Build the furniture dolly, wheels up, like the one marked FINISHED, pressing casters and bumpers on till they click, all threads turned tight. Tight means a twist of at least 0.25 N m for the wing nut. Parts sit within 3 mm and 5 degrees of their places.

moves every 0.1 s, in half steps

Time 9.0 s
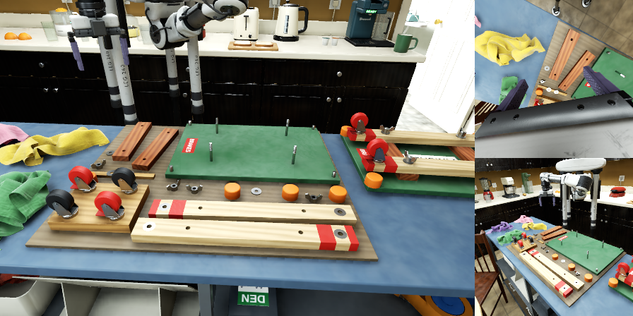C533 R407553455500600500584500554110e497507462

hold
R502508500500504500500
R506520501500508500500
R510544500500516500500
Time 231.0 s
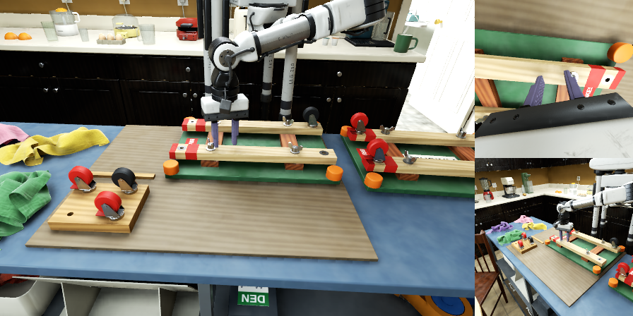C533 R493593416500600501404500473040e576512441

R466502496498480500500
R468502507498480502500e480504487
R471500528500482502500e492524487
R474500544500482500500e498526488
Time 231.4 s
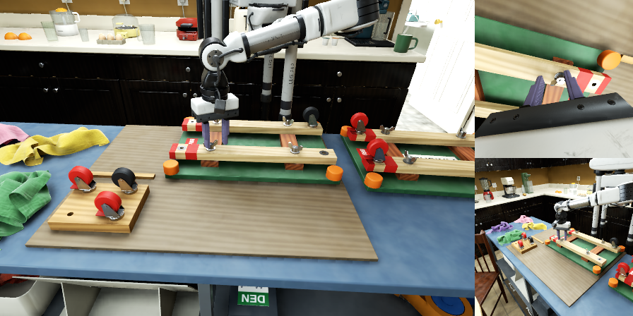C533 R487594416500600501409500459039e572514438

R482500548500482500500e497512493
R494500537500484500500
R501498518500490502500
hold
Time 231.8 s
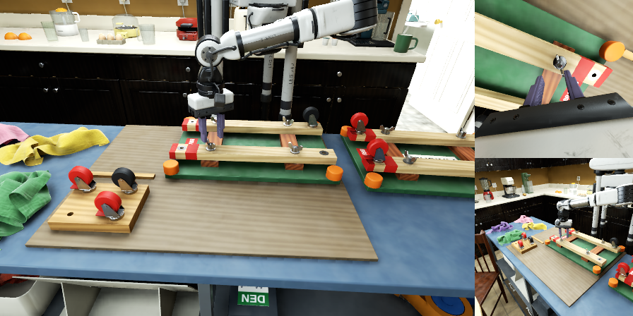C533 R484594424499600500414499448040e572515437

hold
hold
hold
R501500494502510498500
R499500484500522498500
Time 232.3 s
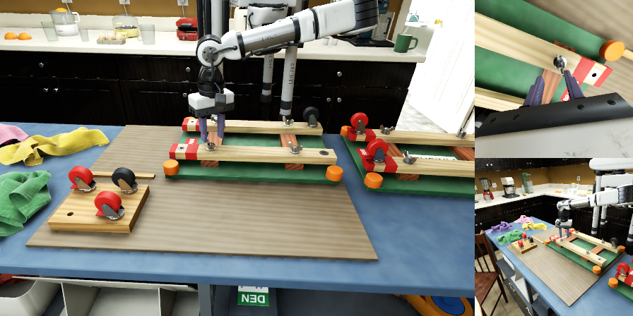C533 R484594424499600501413500450040e572515437

R494502473500536500500
R493504466500544500500
R496512475500534500500
R498520488500518500460
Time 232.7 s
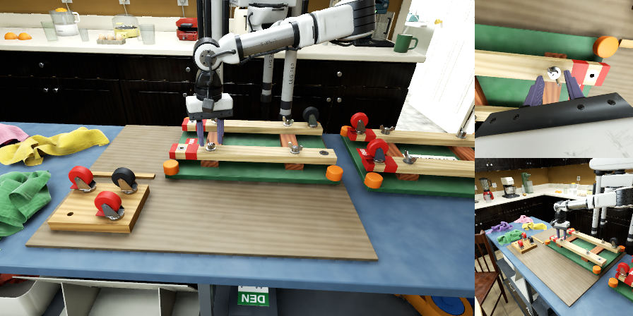C533 R483595418500600501403500475040e571518435

R499514496
R500506498500502500500
R500500500
hold
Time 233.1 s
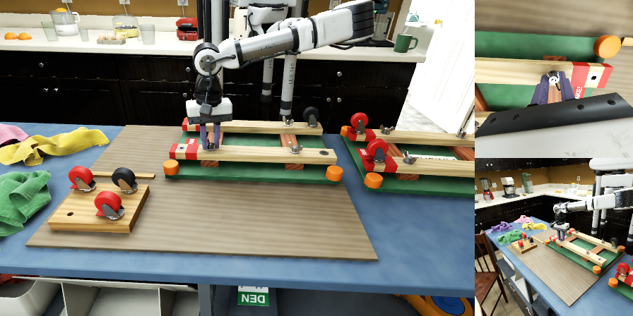C533 R483597418500600501403500478015e570519435

hold
R500500500500502500500
R500498500498512500500
R500498500498526500500
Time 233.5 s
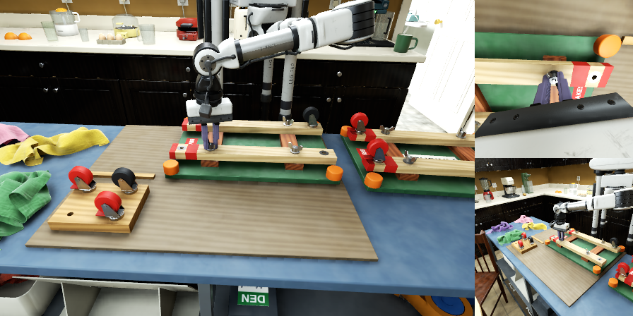C533 R483597418500600501402500481015e570519435

R500498500498550500500
R500498500500572500500
R500498500500584500500
R500498500500590500500
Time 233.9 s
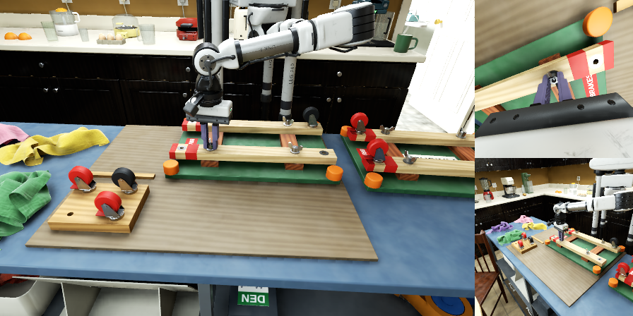C533 R483597418500600500402500520015e571521434

R500498500500592500500
R500498500500592500500
R500498500500592498500
R500498500500594498500
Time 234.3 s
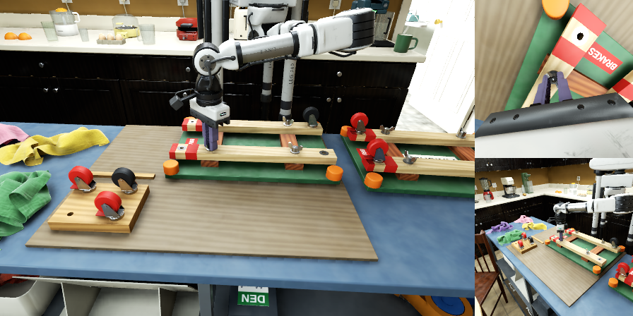C533 R483597418500600500442500582015e571524434

R500498500500594500500
R500498500500592500500
R498498500500590500500e504516499
R498498500498584500500
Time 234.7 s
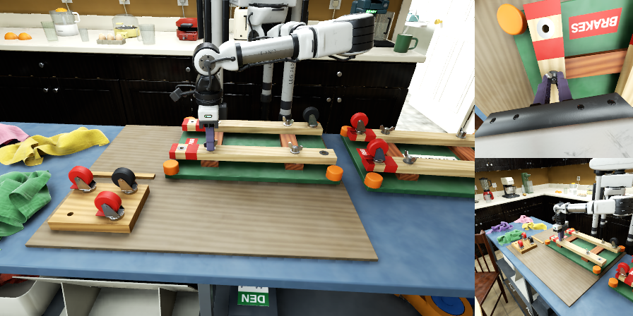C533 R483597418500600500505500600015e572527434

R498498500498564502500
R500498500500540500500
R500498500500522500500
hold
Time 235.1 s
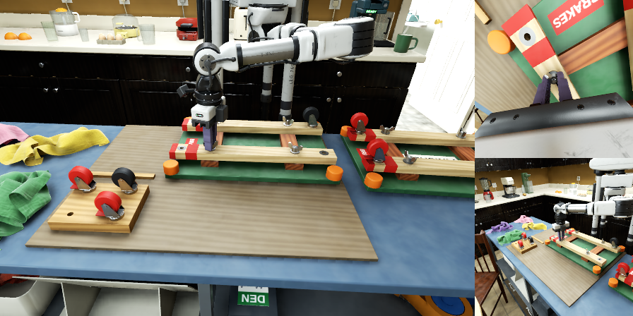C533 R483597418500600500535500594015e572528434

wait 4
R500496500
hold
hold
R500496500498512500500
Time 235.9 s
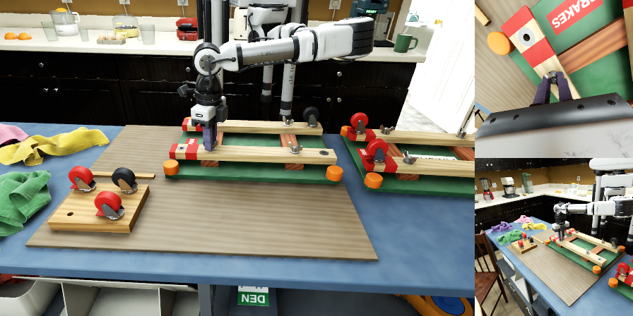C533 R483597418500600500536500593015e572528434

R500496500498522500500
R500496500500526500500
R500496500500524500500
hold
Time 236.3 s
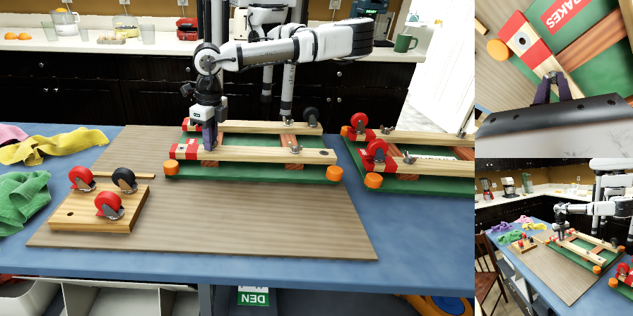C533 R483597418500600500548500588015e572529434

hold
hold
R500496500498506500520
hold
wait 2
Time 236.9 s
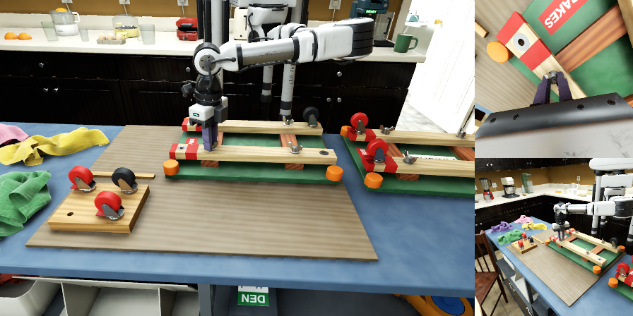C533 R483597418500600500550500587016e572529434

hold
R500500500
hold
hold
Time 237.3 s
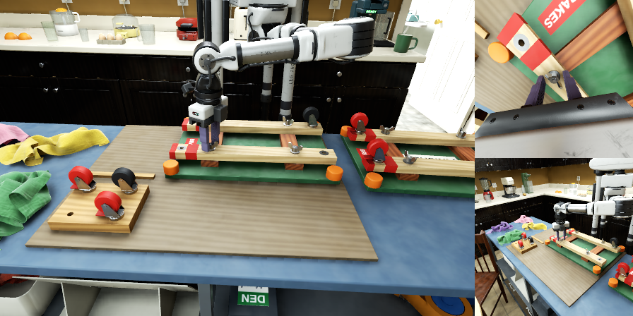C533 R483596417500600499551501586035e572528434

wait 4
R500502500
hold
hold
hold
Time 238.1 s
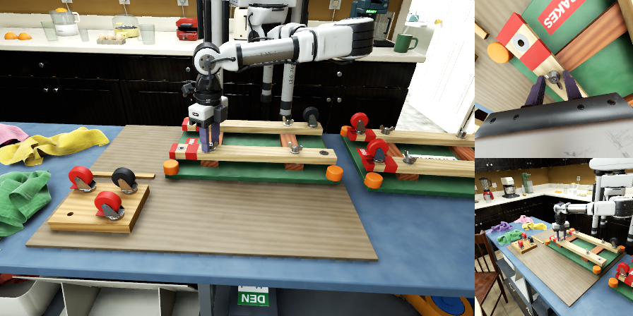C533 R483597418500600499551501586035e572528434

R500484500
R500468500
R497450495
R490440486500498500500
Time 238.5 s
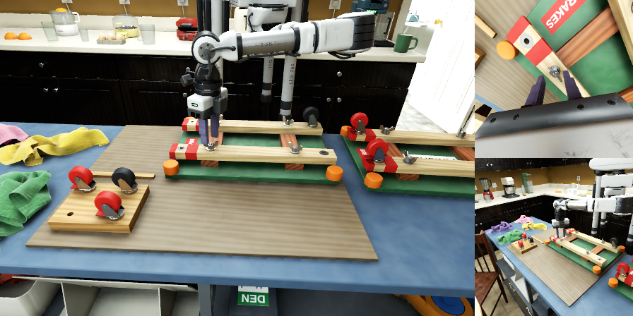C533 R482589417500600499551501586035e572525434

R475454467500492500500
R458478448500486500511
R443494428500482500500
R433498416500480500500
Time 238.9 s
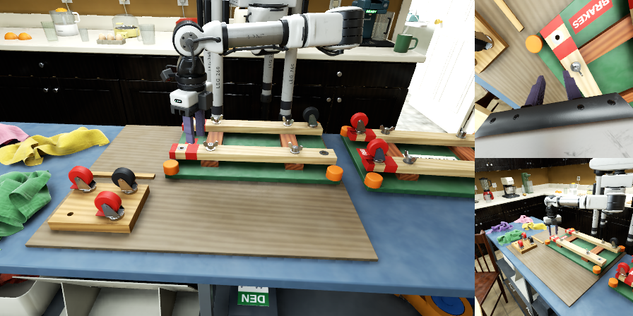C533 R473584405500600500542500591042e563523430

R427500413500478500500
R427502413500478502500
R429502411498478502500
R431502412498476500500
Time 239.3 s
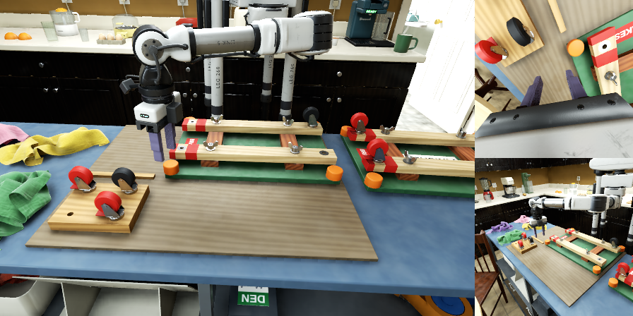C533 R457584386499600500527500596046e544525424

R429502411498476500500
R429504411498478500500
R433508414498480500500
R438512421498482500500
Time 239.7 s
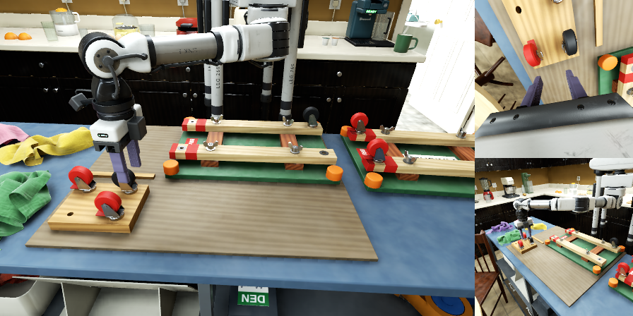C533 R443585368500600501511499599046e519528422

R453510442498486502500
R469506465498492502500
R489502482496496499500
R497502493
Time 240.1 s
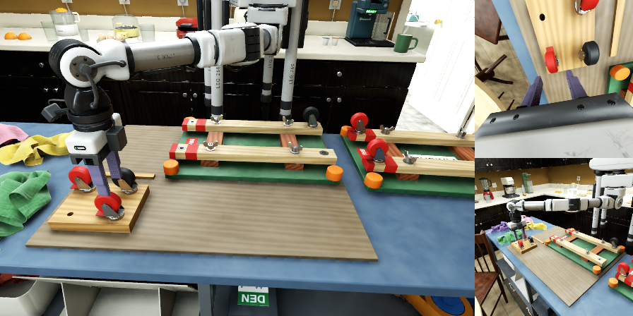C533 R437586361500600500505500600046e503531424

hold
hold
hold
R500510500502500502500
R500522500504500503500
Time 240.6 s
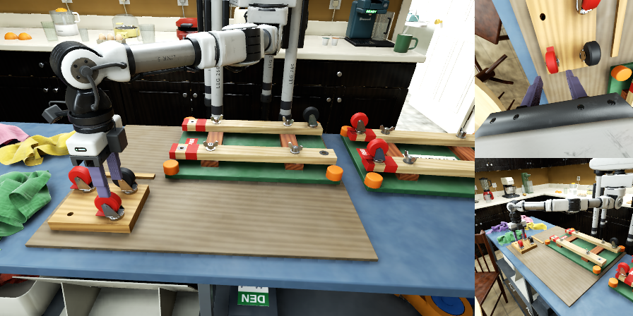C533 R437588361499600500505500600046e503532424

R500538500
R498550500
R500556500
R500556500
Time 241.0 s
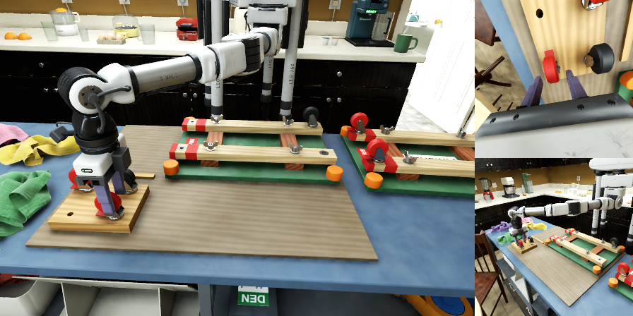C533 R437598361499600501505499600046e503537424

R500544500
R500530502
R500514500
hold
